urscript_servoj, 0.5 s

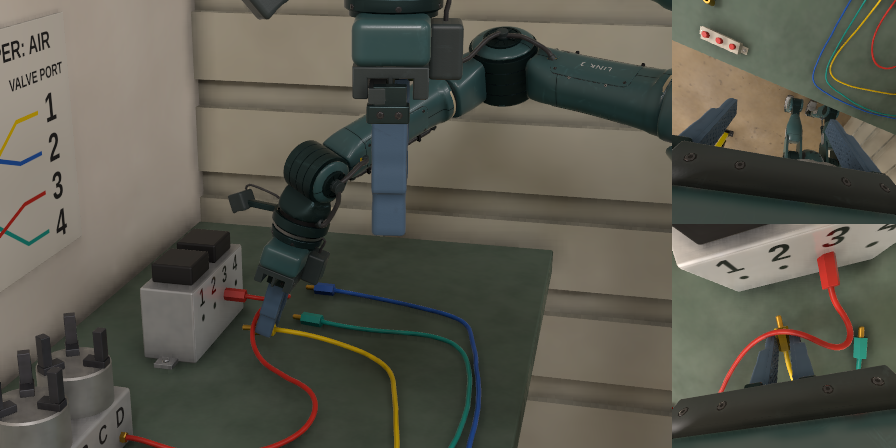R joints 99 35 -117 80 -94 59 -123, 602 -230 43, 30 -4 -95, -17 -99 -1, 15. L joints -29 138 50 82 130 -103 29, 439 297 382, 0 0 -100, 0 -100 0, 110. Torso joints 348. Base. Camera 423 1000 596, 7 -94 -32, -100 -7 -1
servoj([1.7342, 0.6161, -2.0392, 1.3970, -1.6336, 1.0356, -2.1405]) # right
rq_move(219) # right
servoj([-0.5045, 2.4156, 0.8733, 1.4245, 2.2725, -1.8017, 0.5045]) # left
rq_move(0) # left
set_torso([0.348])
set_base([0.000, 0.000, 0.0000])

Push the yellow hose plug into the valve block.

servoj([1.7882, 0.8359, -2.1047, 1.6443, -1.5964, 1.0833, -2.1600]) # right
rq_move(254) # right
servoj([-0.5040, 2.4155, 0.8733, 1.4253, 2.2722, -1.8016, 0.5050]) # left
set_base([0.000, 0.000, 0.0002])
